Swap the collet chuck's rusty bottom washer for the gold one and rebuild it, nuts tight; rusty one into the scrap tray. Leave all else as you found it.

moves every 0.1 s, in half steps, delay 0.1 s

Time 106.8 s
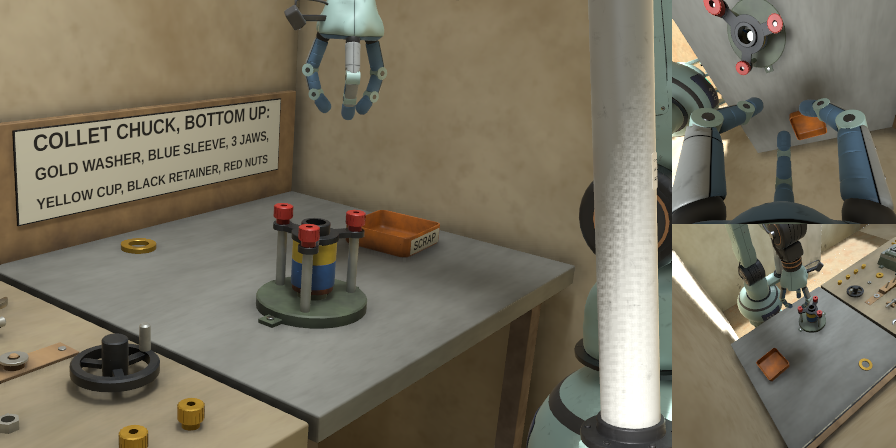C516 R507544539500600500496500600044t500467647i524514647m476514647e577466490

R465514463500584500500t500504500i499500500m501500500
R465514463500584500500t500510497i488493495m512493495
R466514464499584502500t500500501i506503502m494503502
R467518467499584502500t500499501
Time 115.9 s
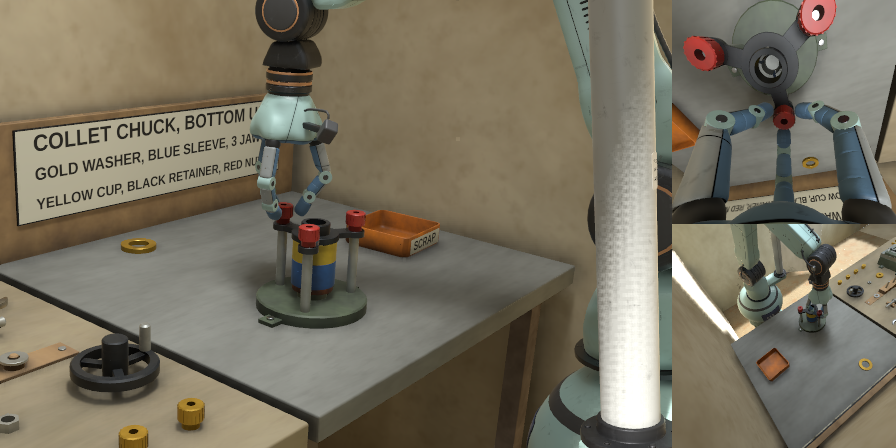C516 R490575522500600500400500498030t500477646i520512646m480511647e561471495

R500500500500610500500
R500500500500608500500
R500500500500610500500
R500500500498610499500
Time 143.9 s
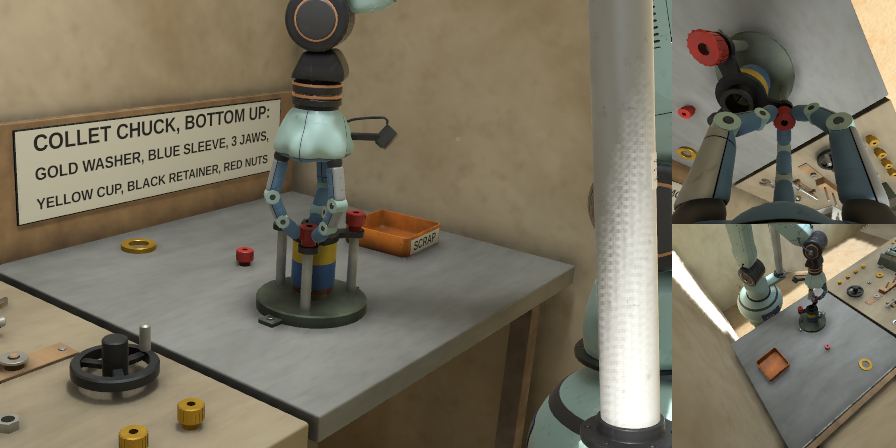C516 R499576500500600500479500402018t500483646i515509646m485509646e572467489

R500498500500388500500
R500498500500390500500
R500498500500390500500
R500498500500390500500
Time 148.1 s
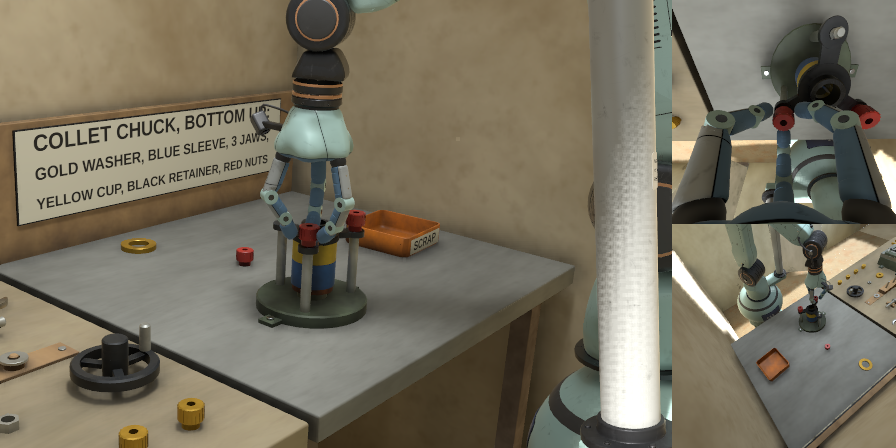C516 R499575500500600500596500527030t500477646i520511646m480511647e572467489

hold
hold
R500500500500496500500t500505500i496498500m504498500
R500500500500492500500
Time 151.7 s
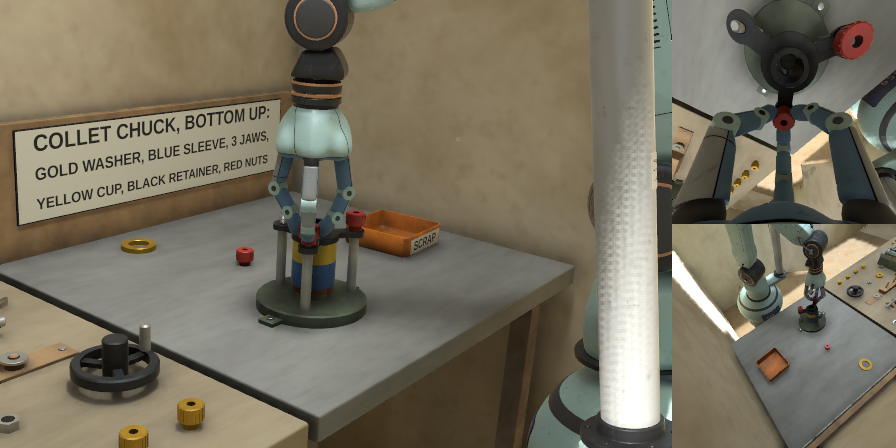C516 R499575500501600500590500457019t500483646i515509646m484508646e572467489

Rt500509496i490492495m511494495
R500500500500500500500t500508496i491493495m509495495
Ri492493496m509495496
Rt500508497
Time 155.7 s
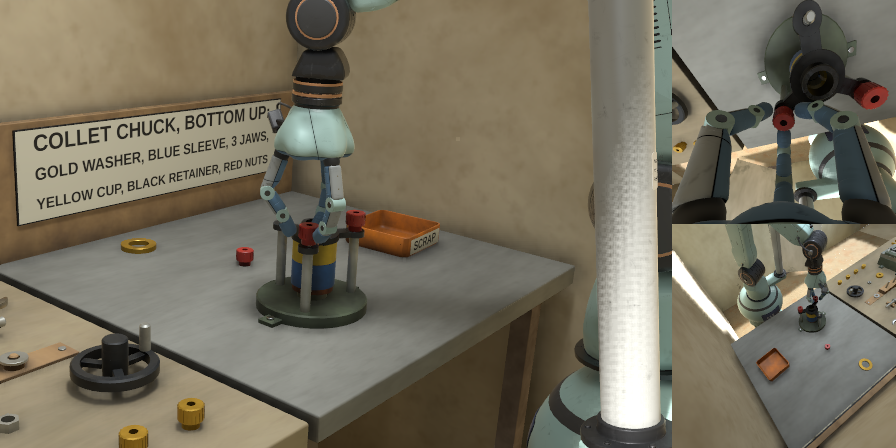C516 R499575500500600500600500510030t500477647i520511647m480511647e573467489

R500500500500494500500
R500500500500484500500t500505500i496498500m505498500
R500500500500468500500t500505500i496497500m505498500
R500500500502436501500t500501500i496497500m501500500
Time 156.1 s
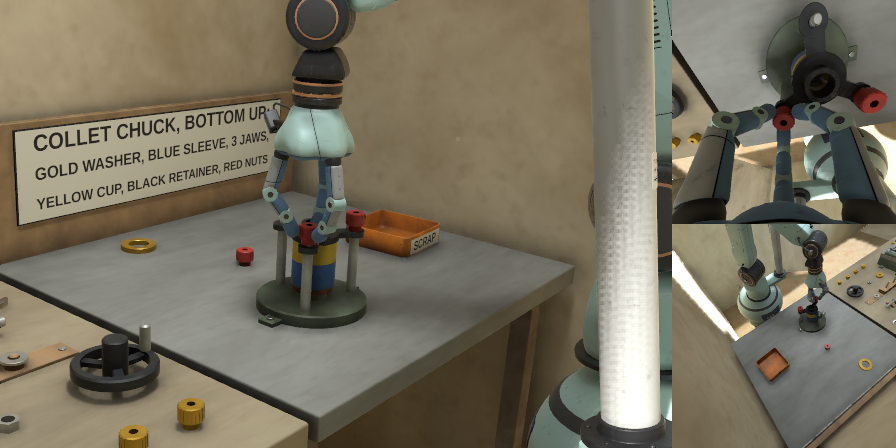C516 R499575500500600500598500518023t500481647i516510647m483509647e573467489

R500500500502408501500t500503499i497498499m504498498
R500500500500394500500t500507496i492495495m510495494
R500500500500392500500t500511494i487492492m515492492
R500500500500392500500t500512494i487492492m515492492
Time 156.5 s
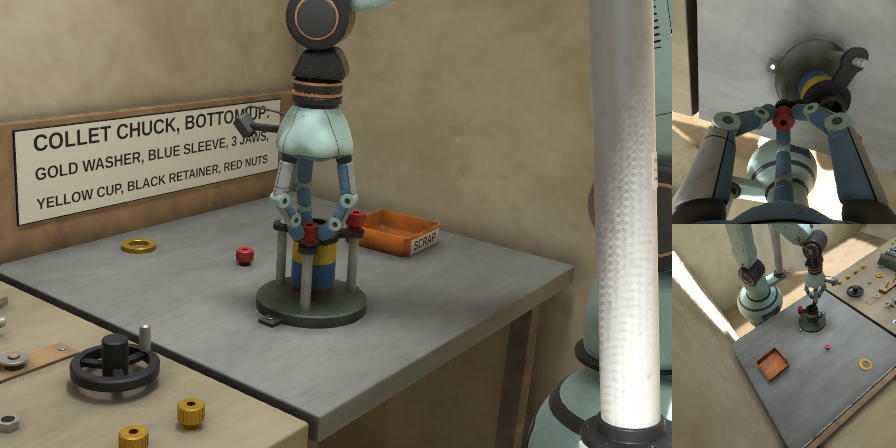C516 R499575500500600500565500576020t500482647i515509647m484508647e573467489

R500500500500392500500
R500498500500394500500m514493493
R500498500500392500500
R500498500500392500500
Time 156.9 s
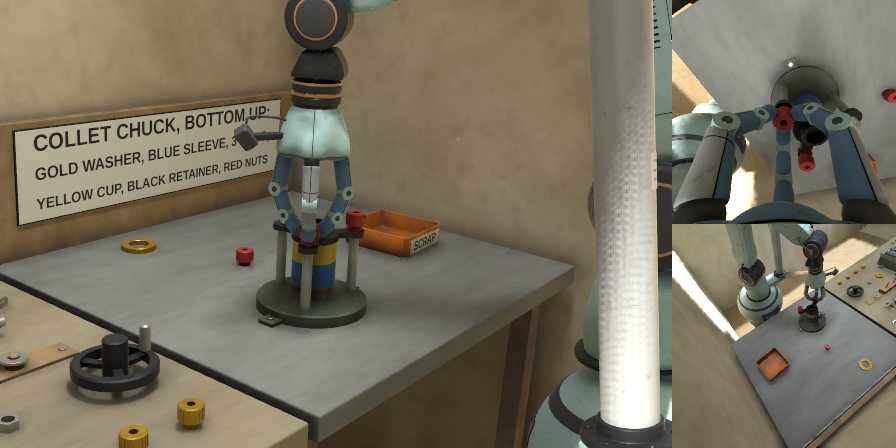C516 R499575500500600500489500599019t500482646i515509646m484508646e572467489

R500498500500392500500
R500500500499392502500
R502498501499392502500
R502498501502394501500
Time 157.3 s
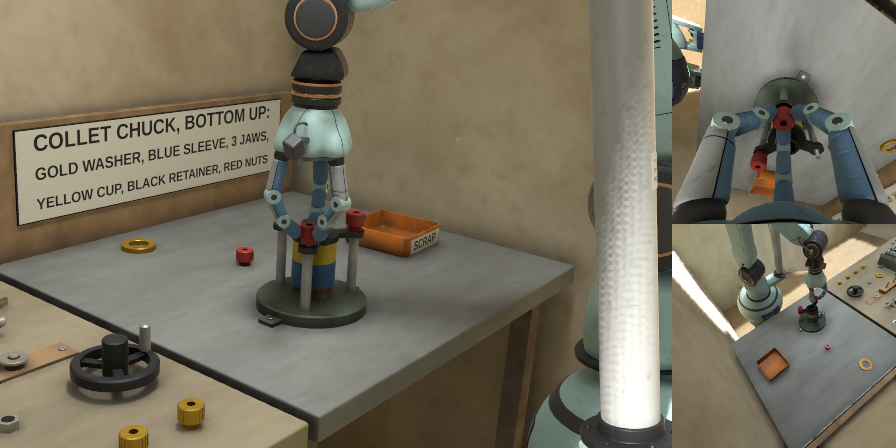C516 R499575500500600500420500560019t500482646i515509646m484508646e572467489

R500500500502394501500
R500498500500392500500
R499498502500392500500
R499498502500394500500
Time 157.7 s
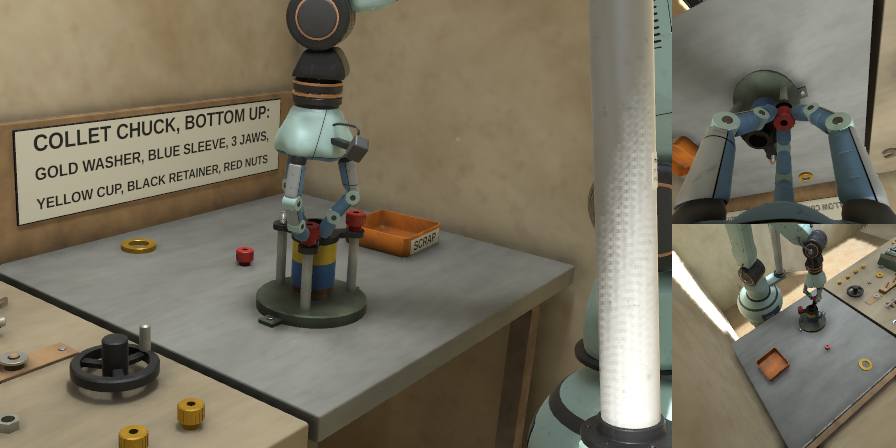C516 R499575500500600500404500472019t500482646i515509646m485508646e573467489

R500498500500394500500
R500498500500392500500
R500498500500392500500
R500498500502390501500
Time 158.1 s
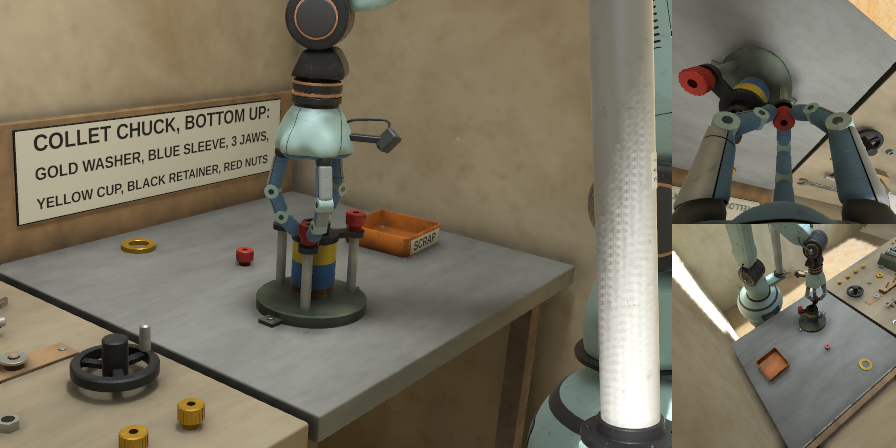C516 R499575500500600500444500417019t500482646i515509646m485509646e573467489

R500498500502392501500
R499498502500392500500
R499498502500392500500
R500498500500392500500
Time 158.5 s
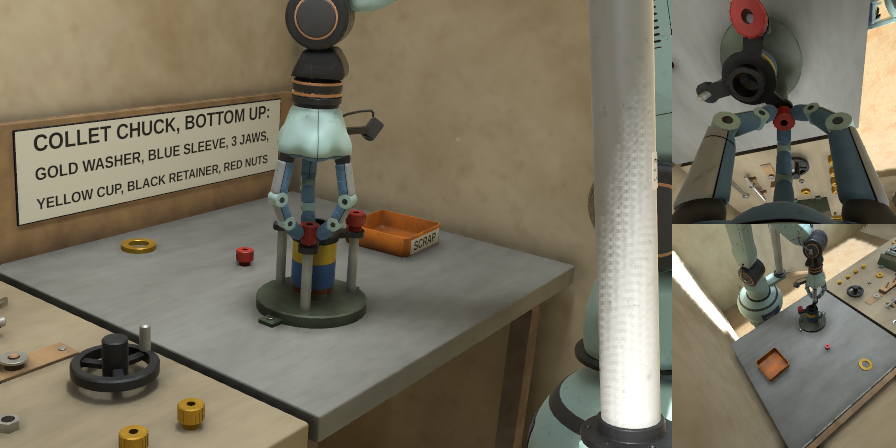C516 R499575500500600500523500403019t500483646i515509646m485509646e573467489

R500498500500392500500
R500498500500392500500
R500498500499400502500
R500498500499436502500
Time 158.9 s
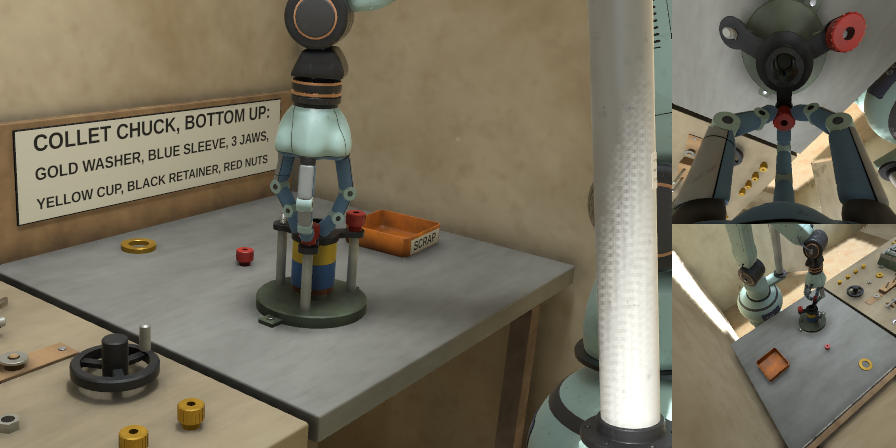C516 R499575500500600500586500449019t500483646i515509646m485509646e572467489

hold
R500498500502496501500t500508496i488493494m511493494
Rt500507497i490494495m509494495
R500498500500500500500
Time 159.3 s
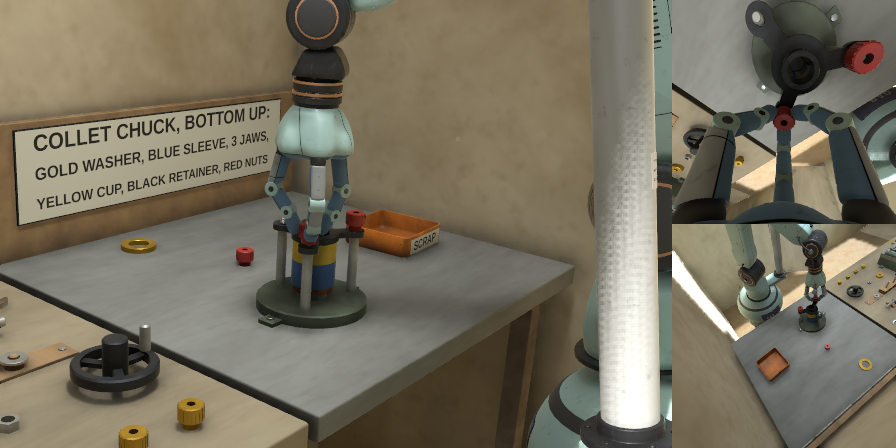C516 R499575500500600500594501466020t500482646i515509646m484509646e573467489

Rt500505498i493495497m507496497
R500500500500504500500t500502499i498498499m503499499
R500500500500514500500t500499500i501501500m499501500
R500500500500548500500t500497500i503502500m497501500
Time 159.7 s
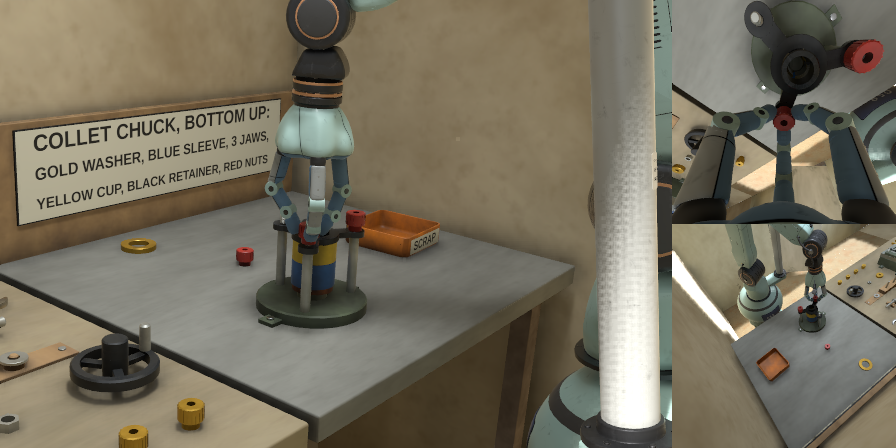C516 R499575500500600500593500464021t500482646i516509647m484509647e573467489

R500500500500582500500t500496500i503502500m497501500
R500500500500598500500
R500500500498602499500m498501500
R500500500498602499500i501501500
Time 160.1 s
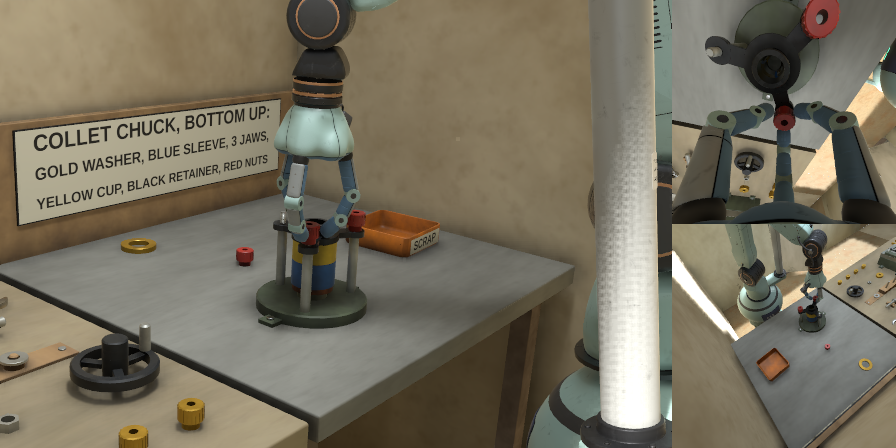C516 R499575500500600500547500412028t500478647i519511647m481511647e573467489

R500500500500602500500
R500500500500602500500
R500500500498602499500t500499500i501500500
R500500500498602499500
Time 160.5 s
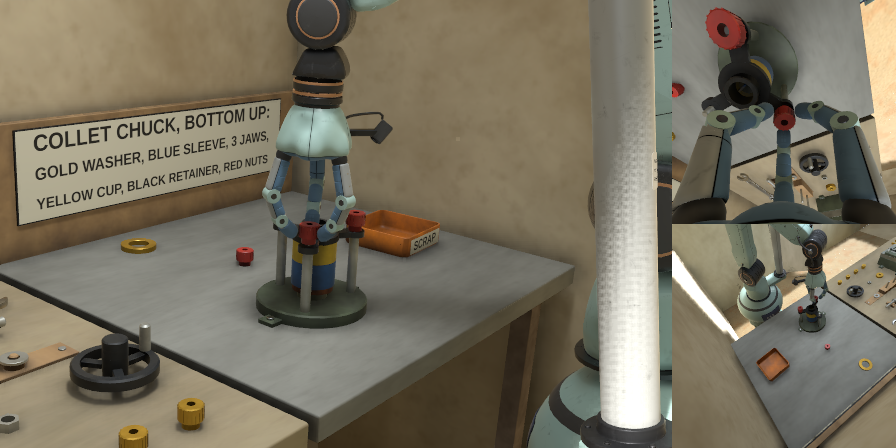C516 R499575500500600500472500404030t500477646i520512647m480511647e573467489

R500500500501602498500
R500500500501600498500
R500500500500604500500
R500500500500604500500
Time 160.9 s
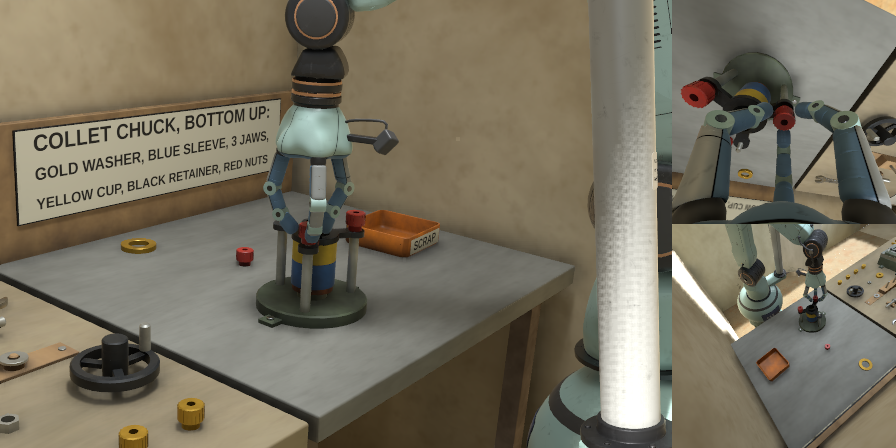C516 R499575500500600500418500443031t500477646i520512647m480511647e573467489

R500500500500602500500
R500500500500600500500
R500500500500596500500
R500500500499560502500
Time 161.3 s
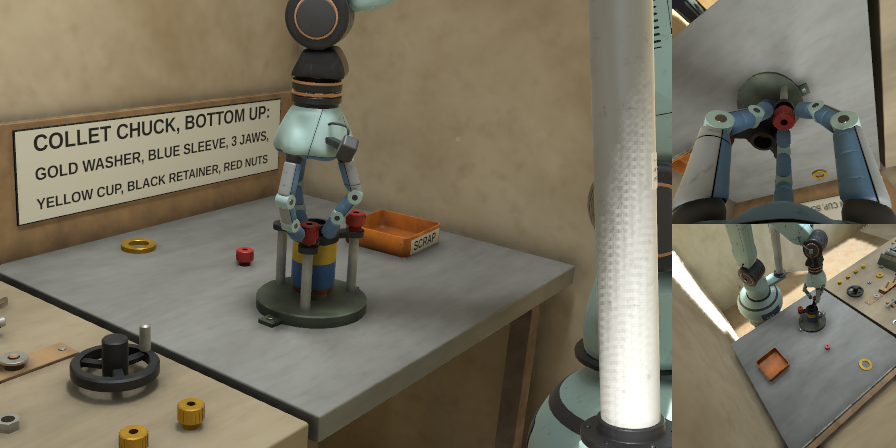C516 R499575500500600501401500516031t500477646i520512647m480511647e573467489

R500500500499520502500
hold
hold
R500500500500498500500t500505500i495497500m505498500
R500500500500494500500
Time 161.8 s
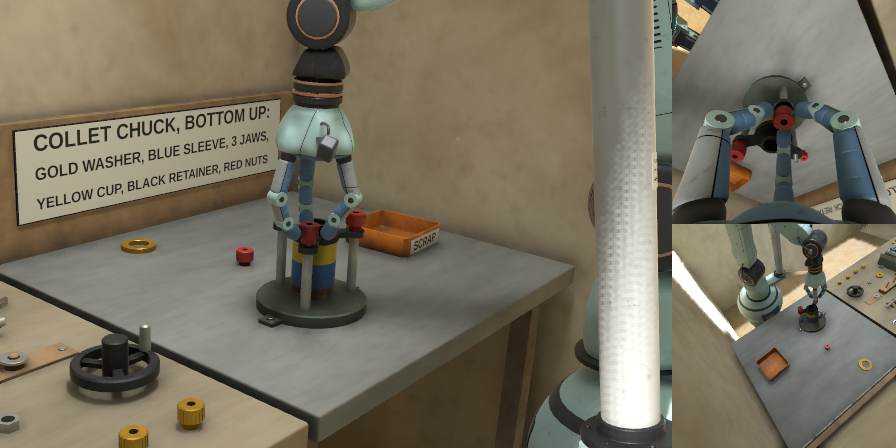C516 R499575500500600500406500533030t500477646i520512647m480511647e573467489

R500500500500484500500t500505500m505497500
R500500500500468500500t500505500i495497500m505497500
R500500500500440500500t500502499i497498498m503498498
R500500500500416500500t500506497i492494495m509496495
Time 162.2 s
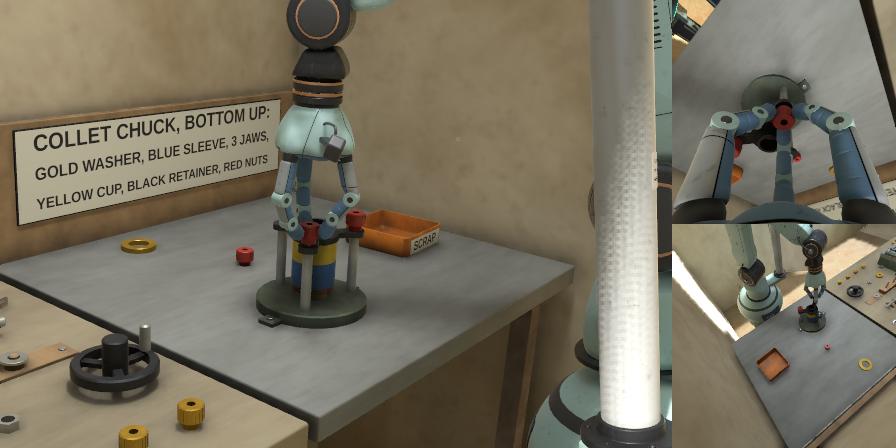C516 R499575500500600500402500520022t500481647i516510647m483509648e573467489

R500500500500404500500t500509495i487492492m513494492
R500500500500402500500t500511495i486491492m515493492
R500498500500402500500
R500498500502400501500
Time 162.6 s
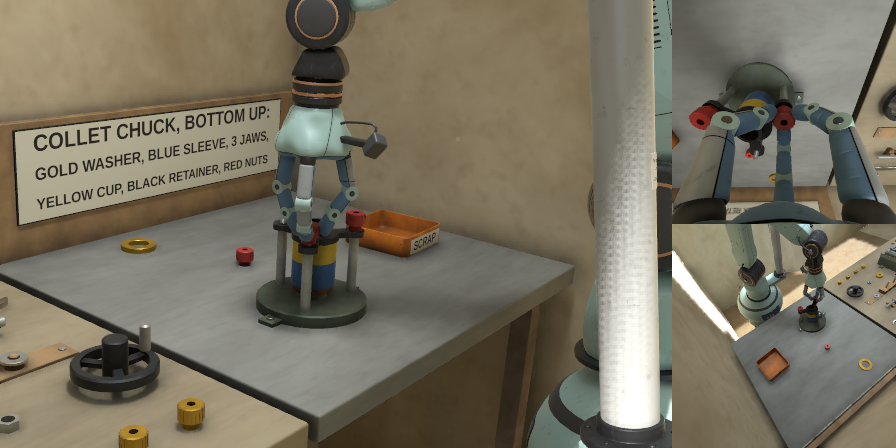C516 R499575500500600500411500454020t500482646i515509646m485509646e573467489

R500498500502402501500i487491493
R500498500500400500500
R500498500500400500500
R500498500500402500500
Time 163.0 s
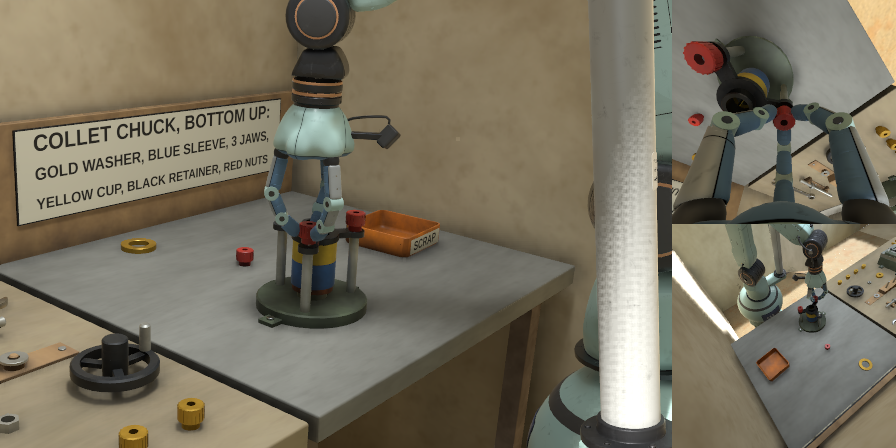C516 R499575500500600500467500406020t500482646i515509646m485509646e573467489

R500500500502402501500
R500500500502400501500
R500498500500400500500i485493493m512492494
R500496500500402500500
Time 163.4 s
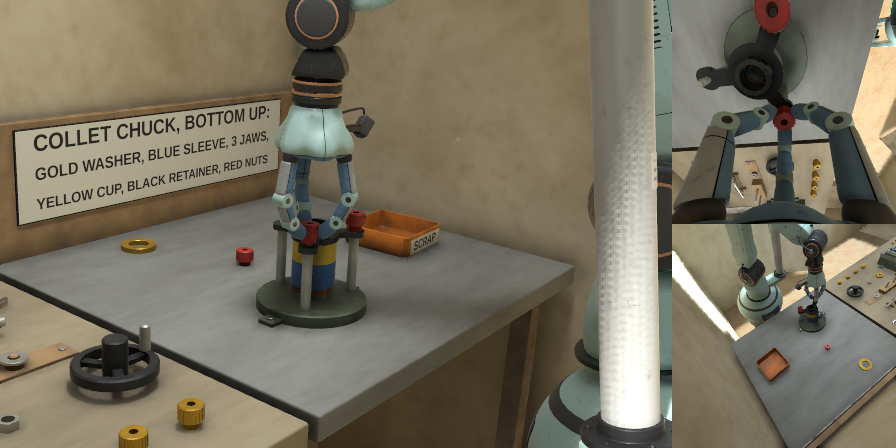C516 R499575500500600500540500408019t500482646i516508646m486509646e573467489

R500496500500402500500
R500498500500406500500
R500498500500444500500
R500500500500480500500
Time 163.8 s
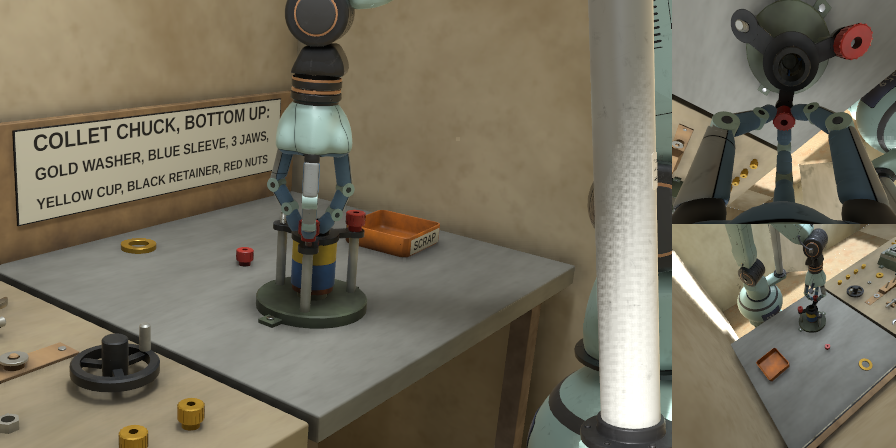C516 R499574500500600500591500458019t500482646i516509646m485509646e573467489

hold
hold
hold
R500496500
R500486500
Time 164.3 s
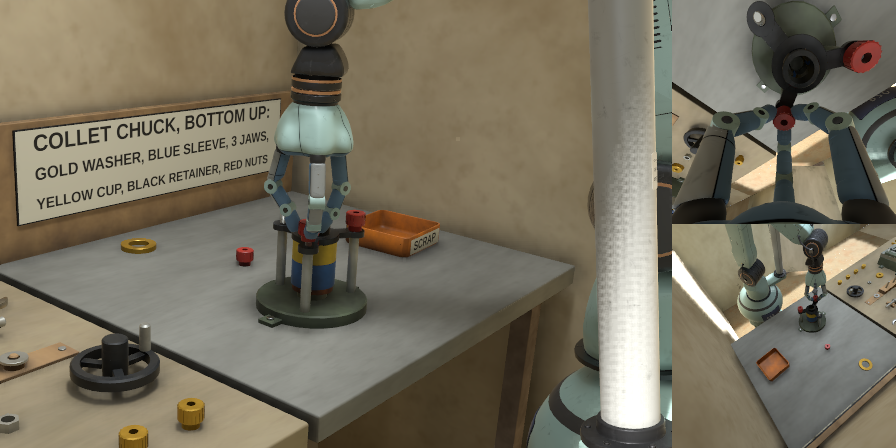C516 R499574500500600500594500466019t500482646i516509646m485509646e573467489

R501472503500504500500
R503456517500526500500
R503448534500552500500
R507464563500576500500
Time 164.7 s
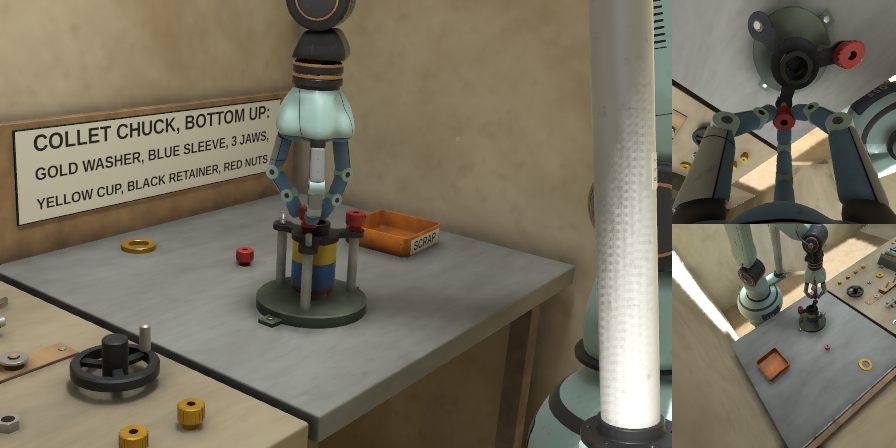C516 R499568501500600500591500458019t500482646i515509647m485509646e576466489

R509488589500592500500
R511500600500596500500
R511502603501600498500
R511500603501600498500
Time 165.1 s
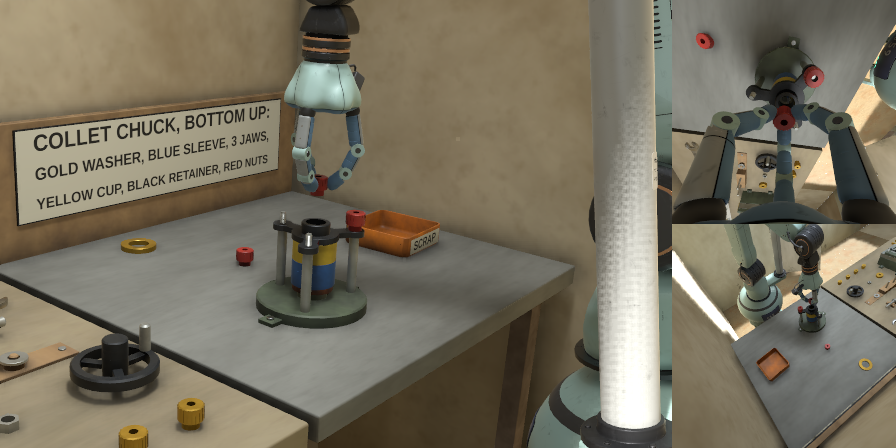C516 R501564518500600499547500412019t500482646i515509646m485509646e576466490

R511500603501600498500
R513500601501598498500
R513506601501600498500
R510522594503600499500
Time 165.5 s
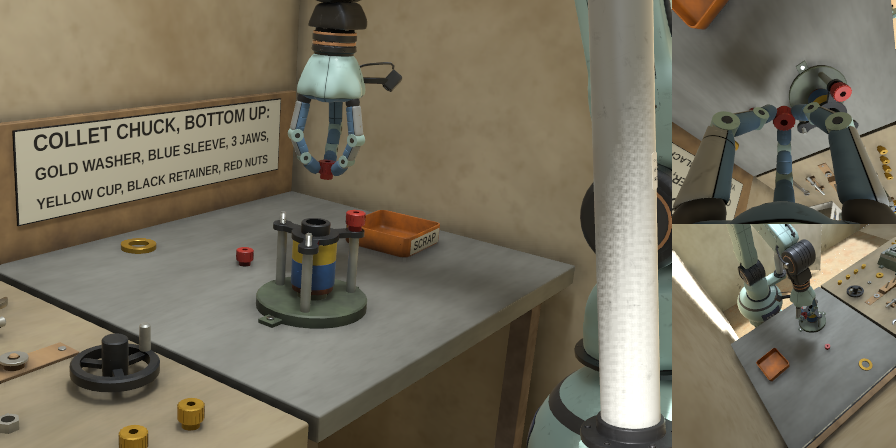C516 R504563541500600499474499403019t500482646i515509646m485509646e570468495

R509542582503598499500m512491493
R507568553500598500500
R502590526500598500500
R500600507501598498500
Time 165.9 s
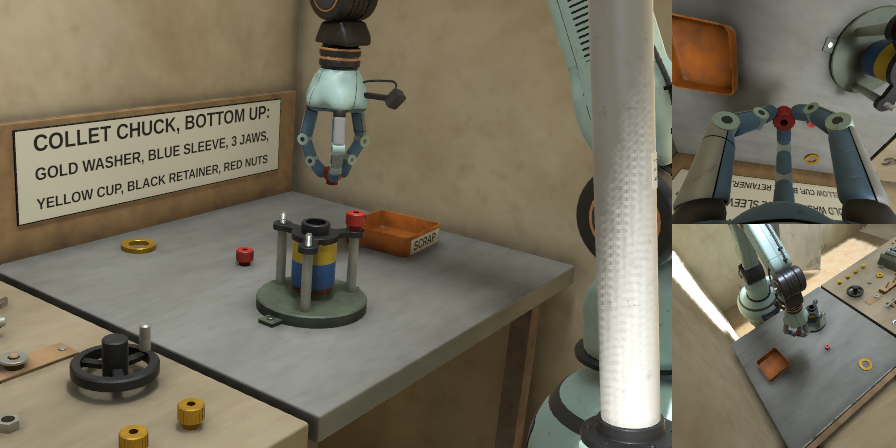C516 R506573558500600499415500448019t500482646i515509646m485508646e563473504

R500600500501594498500
R501588498502572501500
R501574498502546501500
R501550498500522500500
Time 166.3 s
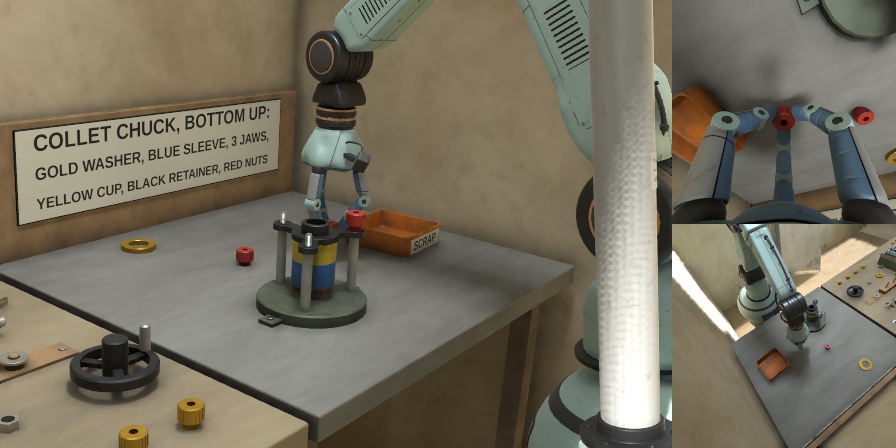C516 R506596559500600500401500515019t500482646i515509646m485508646e554480512

R498530499
R500514500t500509496i489493494m511494494
Rt500507497i491494496m509495496
Ri490494495m510495495
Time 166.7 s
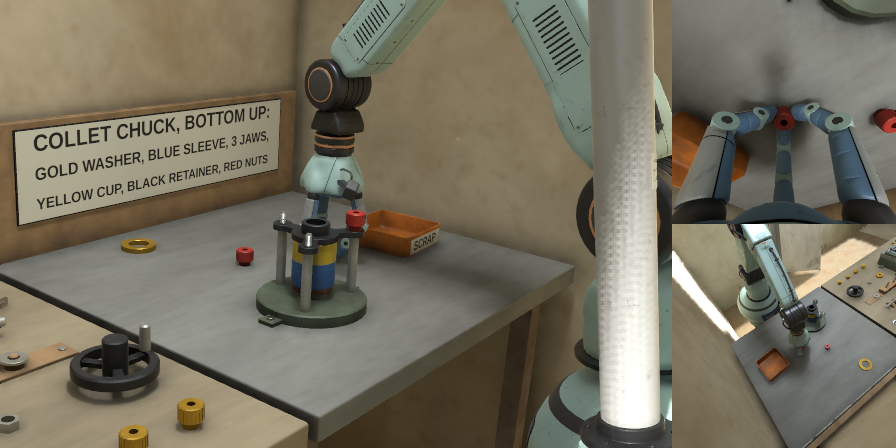C516 R506602559500600500402500521019t500482646i515509646m485508646e552481514

Rt500508496i489494494m510494495
Rt500506497i492495496m508495496
Rt500502499i497498499m503498499
Rt500499500i501501500m499501500
Rt500497500i503502500m497502500
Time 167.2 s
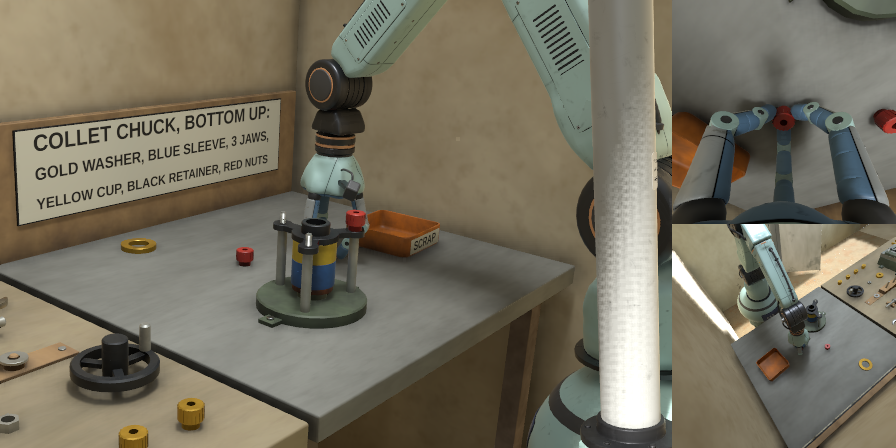C516 R506602559500600500402500521020t500481646i516508647m485509646e553481514

Rt500495500i504503500m495503500
Rt500492500i507505500m492504500
Rt500495500i505503500m494503500
Rm497502500
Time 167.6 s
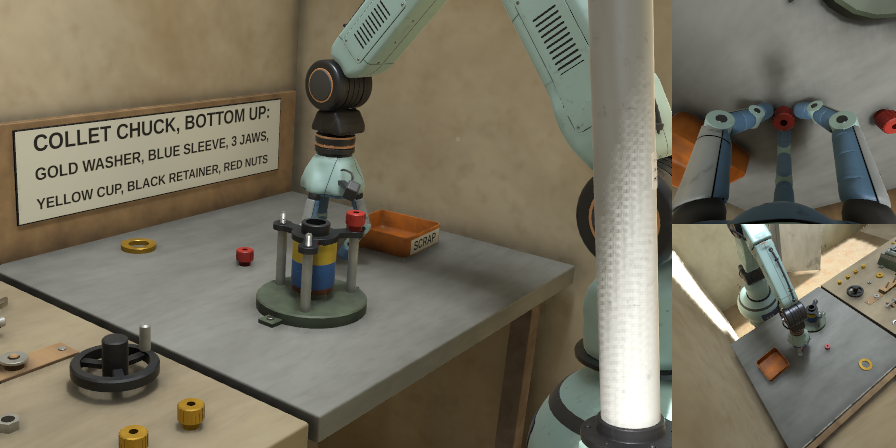C516 R506602559500600500402500521034t500474646i521512647m479512647e552481514

hold
hold
R500494500500504500500
R500474500500512500500
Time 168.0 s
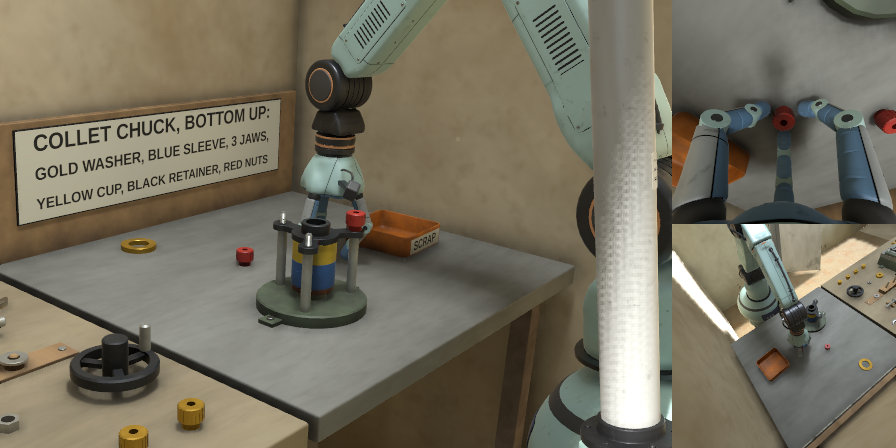C516 R506602559500600500402500521037t500473646i523513647m477513647e552481514

R500450500500526500500
R500432500500556500500
R500420500500584500500
R500418500500596500500
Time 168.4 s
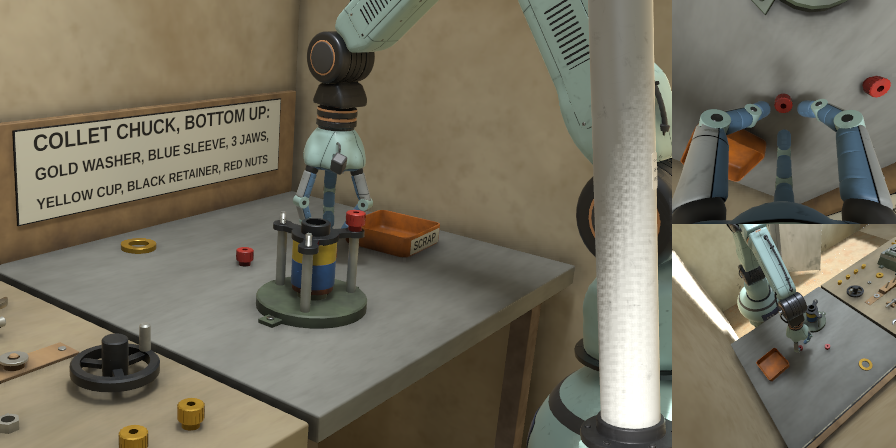C516 R506588559500600500419500558037t500473646i523513647m477513647e558476508

R499418497498600499500
R501418491498602499500
R504424481500604500500
R508442457500602500500
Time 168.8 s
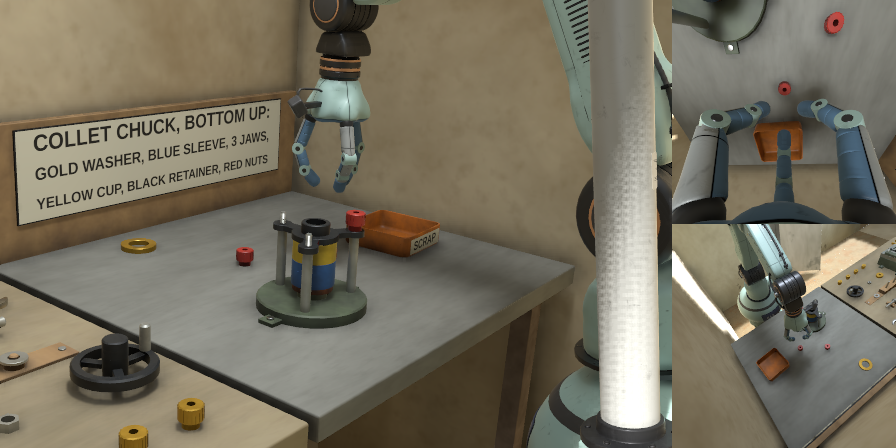C516 R506570557500600500481500598037t500473646i523513647m477513647e564472502

R513462436498602499500
R515482425498602499500
R516494421498600499500
R515500418498602499500
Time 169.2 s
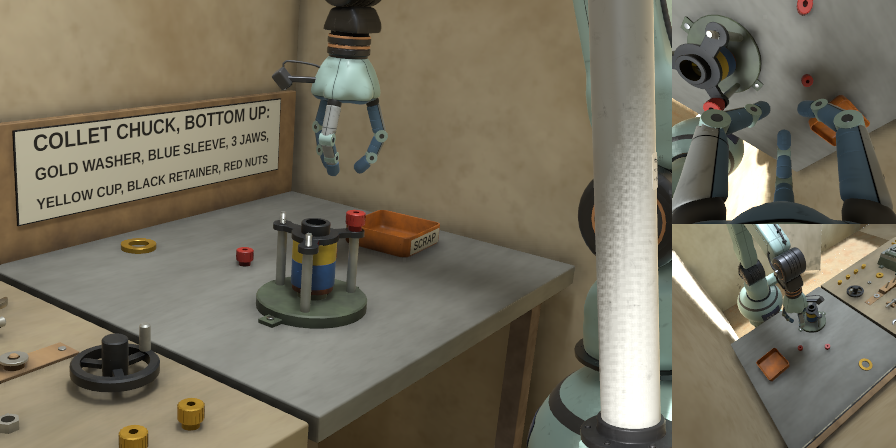C516 R509565544500600500547500589037t500473646i523513647m477513647e571468495

R515500418500602500500
R517500419500602500500
R516506424497602501500
R511530442497596501500
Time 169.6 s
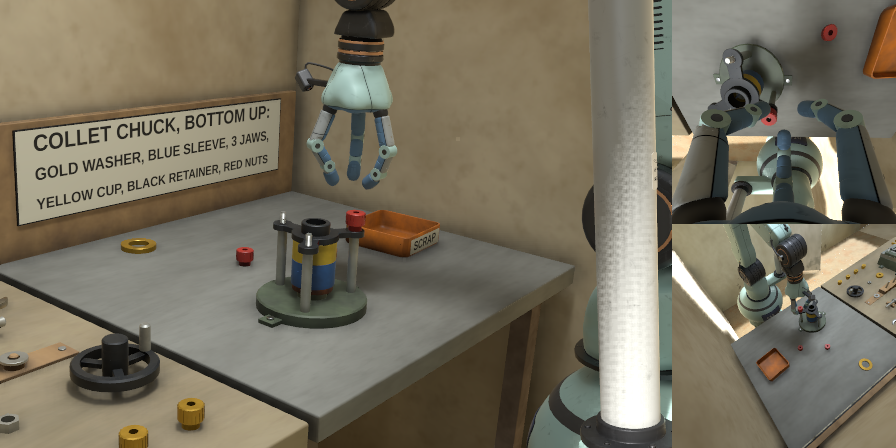C516 R512565526500600501595500531037t500473646i523513647m477513647e580465488

R506552467498584499500
R502550487498554499500
R501536496500526500500
R500518500
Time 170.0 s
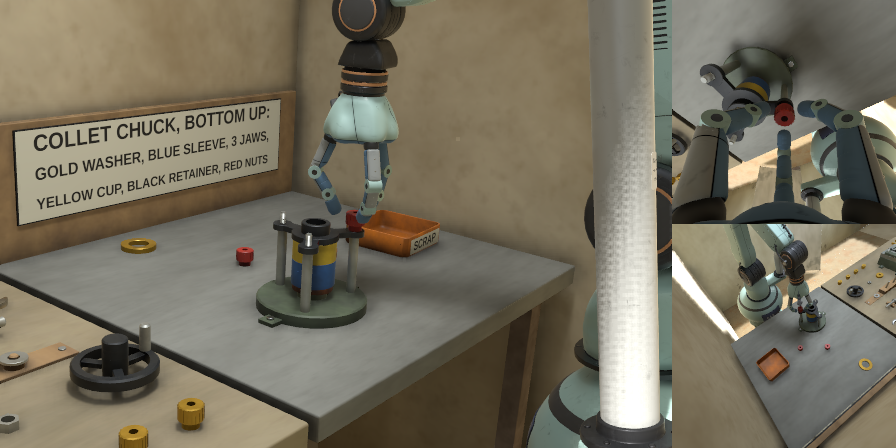C516 R514575519500600500598500480037t500473646i523513647m477513647e580465488

R500506500500502500500
hold
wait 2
Rt500504500i495498500m504497500
hold
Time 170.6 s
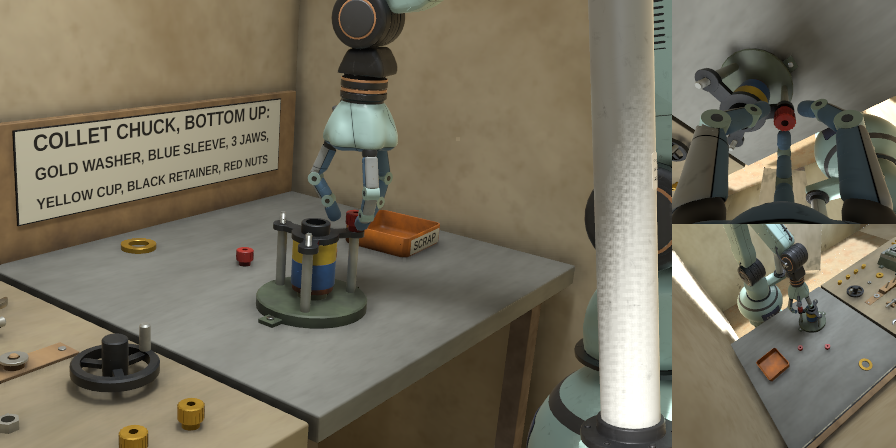C516 R514576519500600500598500479037t500474646i523513647m477513647e580465488

Rt500504500i495498500m504497500
Rt500504500i495497500m504498500
Rt500504500i496497500m504498500
Rt500504500i496497500m504498500
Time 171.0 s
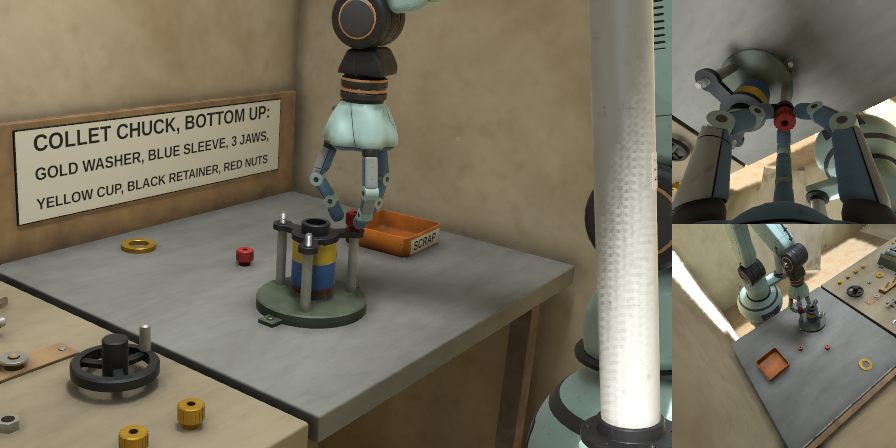C516 R514576519500600500598500479027t500478646i518511647m481510647e580465488

Rt500504501i500499500m501500500
Rt500504500i500500499
Rt500502499i494497498m505497498
Rt500508495i485492493m514492493
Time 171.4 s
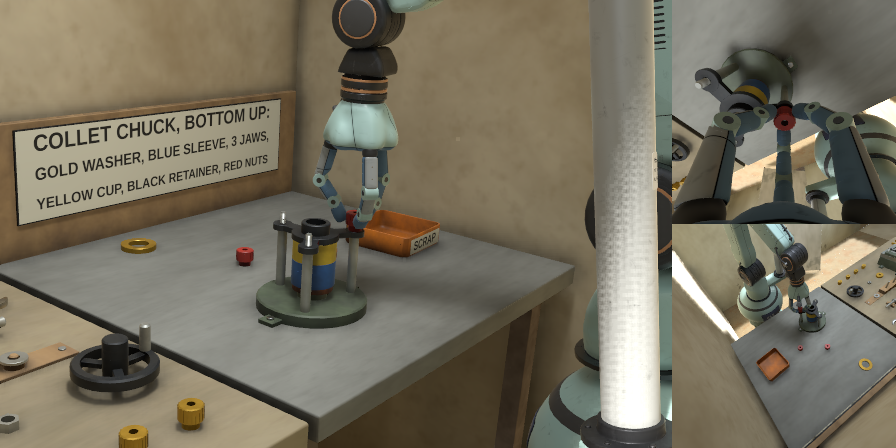C516 R514575519500600500598500479023t500482647i517510647m483510647e580465488

Rt500514493i478487488m521488488
Rt500516492i477486486m523487486
R500500500i478487486m523488486
hold
Rm522489487
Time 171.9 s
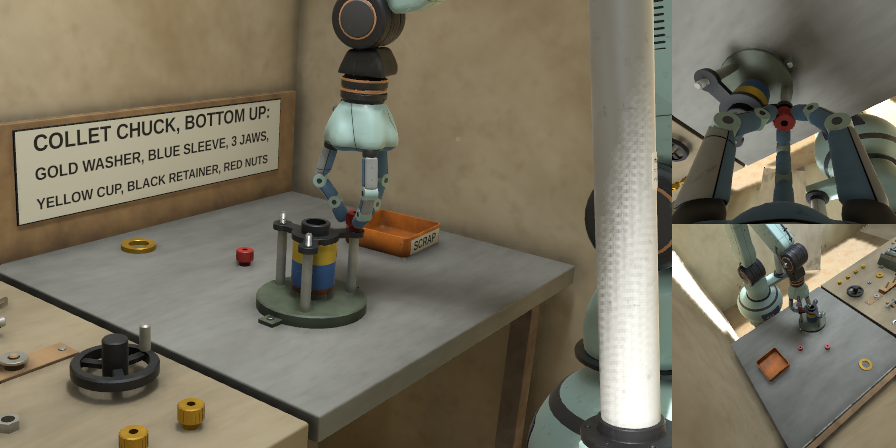C516 R514576519500600500598500479019t500483646i515509647m484508646e580465488

hold
R500500500500474500500
R500500500500430500500
R500500500500402500500
R500500500500392500500
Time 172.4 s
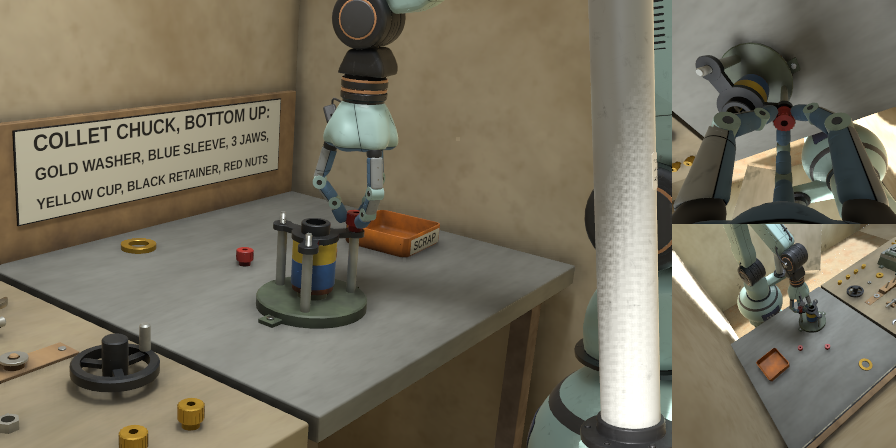C516 R514576519500600500600500504019t500483646i515509647m484508646e580465488

R500500500500390500500
R500500500500390500500
R500500500500390500500
R499500502499390502500
